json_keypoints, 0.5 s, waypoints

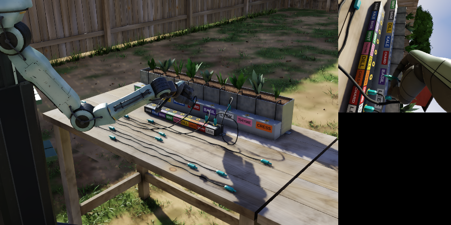R 439 635 129, 43 68 -59, -78 61 13, 0, tips 22 41 128, 25 66 131, 8 54 76, -14 52 68. Base. Camera 1475 -635 760, -63 67 -38, 73 68 -3
{"arm": {"points": [387.0, 553.0, 200.2, 446.7, 628.4, 127.7, 431.1, 640.6, 130.3], "thumb": [22.4, 41.1, 128.3], "index": [25.0, 66.3, 131.2], "middle": [8.4, 54.1, 75.7], "ring": [-13.9, 52.2, 67.7]}, "base": [0.0, 0.0, 0.000]}

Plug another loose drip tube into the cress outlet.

{"arm": {"points": [393.8, 576.5, 147.0, 451.5, 663.7, 87.3, 434.0, 673.9, 88.6], "thumb": [25.4, 63.1, 116.4], "index": [30.0, 44.3, 116.3], "middle": [8.4, 53.2, 76.4], "ring": [-13.9, 52.3, 67.7]}, "base": [0.1, 0.0, 0.000]}
